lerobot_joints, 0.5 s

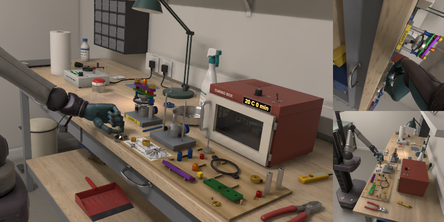R joints -93 39 -69 124 -70 35 54, 472 34 20, 21 -92 -33, 97 24 -5, 0, tips 17 38 106, 19 52 108, 7 44 67, -10 41 59, -22 40 54. Torso joints 521. Base. Camera -73 -907 456, 58 75 -31, 80 -59 7
{"j1.pos": -93.2, "j2.pos": 38.9, "j3.pos": -69.1, "j4.pos": 124.4, "j5.pos": -70.1, "j6.pos": 35.0, "j7.pos": 54.1, "grip.pos": 0, "thumb_x.pos": 16.9, "thumb_y.pos": 37.6, "thumb_z.pos": 106.3, "index_x.pos": 19.1, "index_y.pos": 51.7, "index_z.pos": 108.1, "middle_x.pos": 6.6, "middle_y.pos": 44.1, "middle_z.pos": 66.7, "ring_x.pos": -9.6, "ring_y.pos": 41.4, "ring_z.pos": 59.4, "little_x.pos": -21.8, "little_y.pos": 40.3, "little_z.pos": 53.9, "t1.pos": 520.8, "forward.pos": 0.0, "left.pos": 0.0, "turn_left.pos": 0.0}

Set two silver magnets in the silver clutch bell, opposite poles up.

{"j1.pos": -92.7, "j2.pos": 31.4, "j3.pos": -70.5, "j4.pos": 124.5, "j5.pos": -68.3, "j6.pos": 32.6, "j7.pos": 51.0, "grip.pos": 0, "thumb_x.pos": 17.3, "thumb_y.pos": 39.5, "thumb_z.pos": 105.5, "index_x.pos": 19.3, "index_y.pos": 49.7, "index_z.pos": 106.9, "middle_x.pos": 6.6, "middle_y.pos": 44.1, "middle_z.pos": 66.6, "ring_x.pos": -9.7, "ring_y.pos": 42.2, "ring_z.pos": 58.8, "little_x.pos": -21.6, "little_y.pos": 40.3, "little_z.pos": 53.2, "t1.pos": 520.7, "forward.pos": 0.0, "left.pos": 0.0, "turn_left.pos": 0.0}
